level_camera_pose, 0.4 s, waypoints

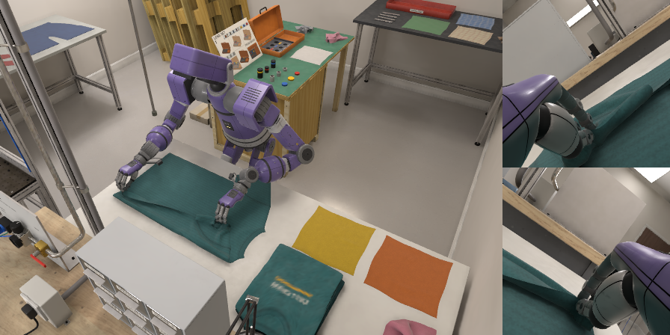R -605 1236 1245, -34 79 -51, -44 -61 -66, 0, tips 17 46 121, 19 59 126, 4 54 124, -12 52 122. L -149 1234 1056, -30 85 -44, 47 53 70, 0, tips 15 -50 120, 22 -58 126, 3 -52 124, -12 -51 122. Base. Camera 2067, -1 67 75, 100 2 0
R349809561466579449456439434000t500500500i500500500m500500500r500500500 L463809514470585456547553570000t500500500i500500500m500500500r500500500 B500500500

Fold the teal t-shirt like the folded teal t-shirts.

R349809562466579449456439434019t498483503i502503499m500508501r500510500 L463808515470585456547553570018t500522504i499495499m501489502r500488500
